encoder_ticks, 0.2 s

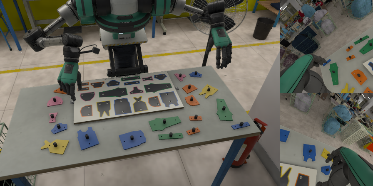R joints 55 59 -38 118 42 -92 59, 534 -274 150, -1 1 -100, 95 -33 -1, 39, tips 15 7 125, 15 79 125, 6 43 75, -10 40 66, -22 39 60. L joints 37 69 -5 118 64 -87 30, 501 352 227, 0 -1 -100, -100 -4 0, 96, tips 15 12 123, 21 -106 124, 4 -106 125, -12 -107 122, -28 -104 102. Torso joints 198. Base. Camera 1261 -136 783, -72 14 -68, 19 98 0
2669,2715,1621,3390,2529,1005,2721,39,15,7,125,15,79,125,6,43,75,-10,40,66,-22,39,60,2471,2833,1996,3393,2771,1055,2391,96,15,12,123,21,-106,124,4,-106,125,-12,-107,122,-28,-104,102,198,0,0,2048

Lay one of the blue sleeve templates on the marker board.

2631,2708,1599,3321,2444,1020,2809,27,15,17,125,15,72,125,6,43,75,-10,40,67,-21,39,60,2268,2835,2230,3370,2800,1054,2300,96,15,12,123,21,-106,124,4,-106,125,-12,-107,122,-28,-104,102,199,0,0,2048
